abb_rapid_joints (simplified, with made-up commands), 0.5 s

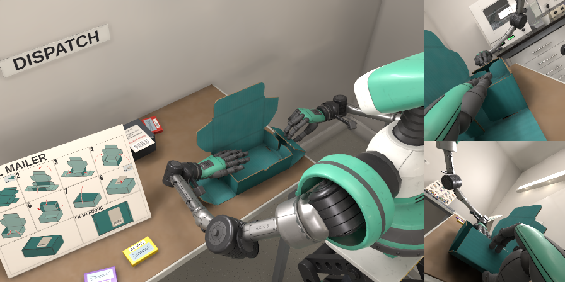R joints 16 45 -26 79 140 -69 -104, 439 -171 55, 15 76 -64, 12 62 77, 40, tips 14 19 124, 24 73 125, 7 75 125, -10 40 66, -21 39 60. L joints 41 27 -41 58 110 -82 -89, 466 98 2, -18 -46 -87, 4 88 -47, 27, tips 50 -106 74, 27 -142 100, 4 -154 102, -18 -145 97, -39 -122 85. Torso joints 327. Base. Camera -246 799 1137, 54 -48 -69, -65 -76 1
T_ROB_R: MoveAbsJ [15.9,45.0,-26.0,78.8,139.9,-69.2,-103.5], v10, fine, tool0;
T_ROB_R: g_MoveTo 39.6;
T_ROB_R: Set_thumb [14.3,19.4,124.2];
T_ROB_R: Set_index [23.5,73.3,125.3];
T_ROB_R: Set_middle [6.6,74.5,125.3];
T_ROB_R: Set_ring [-9.7,40.1,66.3];
T_ROB_R: Set_little [-21.1,38.8,59.8];
T_ROB_L: MoveAbsJ [40.7,27.3,-40.6,58.0,109.7,-82.2,-88.6], v10, fine, tool0;
T_ROB_L: g_MoveTo 26.9;
T_ROB_L: Set_thumb [50.0,-105.7,74.3];
T_ROB_L: Set_index [26.7,-141.6,99.5];
T_ROB_L: Set_middle [3.8,-153.7,102.0];
T_ROB_L: Set_ring [-18.0,-144.8,97.1];
T_ROB_L: Set_little [-39.4,-122.3,85.4];
Set_torso [327.0];
Set_base [0.0,0.0,0.0];

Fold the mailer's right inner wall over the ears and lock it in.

T_ROB_R: MoveAbsJ [16.6,45.2,-27.2,79.0,140.8,-68.4,-103.7], v10, fine, tool0;
T_ROB_R: g_MoveTo 39.8;
T_ROB_R: Set_thumb [15.4,19.5,124.2];
T_ROB_R: Set_index [23.6,74.5,125.3];
T_ROB_R: Set_middle [6.6,74.6,125.3];
T_ROB_R: Set_ring [-9.7,40.2,66.1];
T_ROB_R: Set_little [-20.8,38.8,59.8];
T_ROB_L: MoveAbsJ [40.2,27.0,-40.7,57.0,109.8,-82.3,-89.4], v20, fine, tool0;
T_ROB_L: g_MoveTo 28.0;
T_ROB_L: Set_thumb [51.3,-104.4,75.1];
T_ROB_L: Set_index [27.2,-144.1,96.0];
T_ROB_L: Set_middle [3.9,-153.8,101.9];
T_ROB_L: Set_ring [-18.1,-144.8,97.0];
T_ROB_L: Set_little [-39.8,-120.5,87.8];
Set_base [-0.1,0.0,0.0];
